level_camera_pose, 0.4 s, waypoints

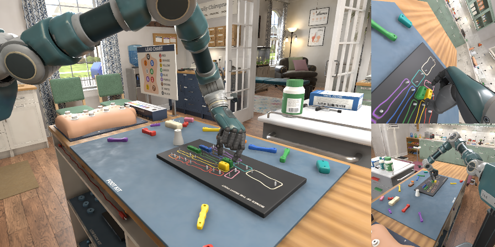R 114 293 616, -20 96 -17, 63 0 -78, 25, tips 15 19 124, 15 73 126, 7 45 64, -10 42 57, -22 41 51. Base. Camera 362, -1 30 95, 100 4 0
R529573404480596483563500422025t500500500i500500500m500500500r500500500l500500500 B500500500

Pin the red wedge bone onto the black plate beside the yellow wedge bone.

R522570379478596486553500415037t500492500i500509500m499498510r500498508l500498505
